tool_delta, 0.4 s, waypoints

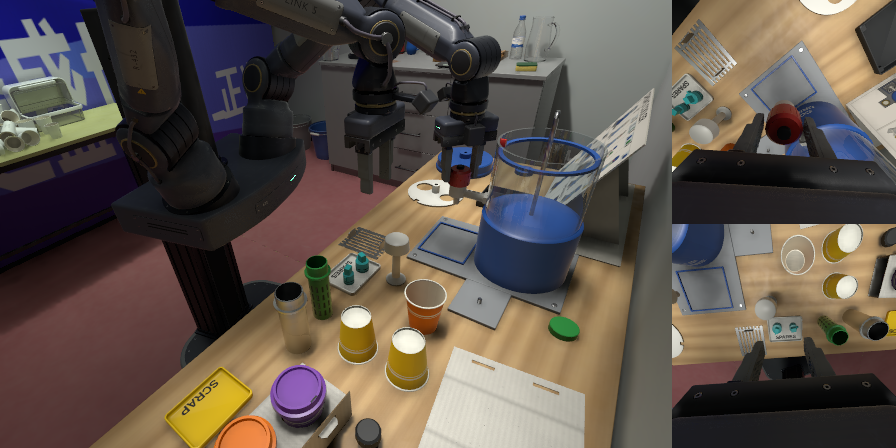R 50 290 573, 0 100 0, -60 0 -80, 50. L 236 354 702, 0 100 0, 98 0 18, 51. Base. Camera 543, -4 55 83, 100 7 0

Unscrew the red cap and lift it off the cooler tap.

L500500501499500600500 B500500500
